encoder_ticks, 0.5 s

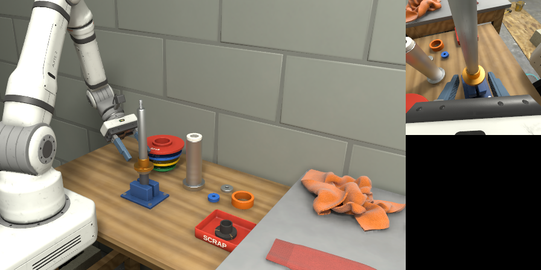R joints -21 28 131 -48 65 -19, 391 -30 138, -14 -78 -61, -98 18 0, 60. Torso joints 402. Camera -396 -773 643, 77 50 -38, 55 -83 2
1803,2368,3537,1505,2787,1827,60,402

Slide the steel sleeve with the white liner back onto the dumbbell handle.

1786,2364,3424,1565,2881,1750,80,402
